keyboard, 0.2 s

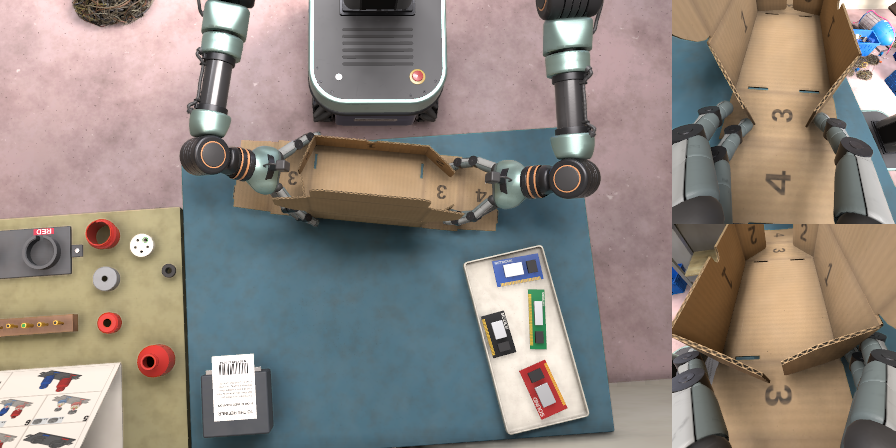R -45 1275 280, 80 60 -7, -8 0 -100, 126, tips 0 -90 136, 12 81 143, -12 74 145. L 230 1270 264, -76 64 6, 8 0 100, 81, tips 0 44 151, 12 -64 147, -12 -45 152. Base. Camera 2161, 0 99 15, 100 0 0

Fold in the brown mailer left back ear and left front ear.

L> a1 r3 x30 thumb 0 -4 -2 index 0 6 2 middle 0 3 -2
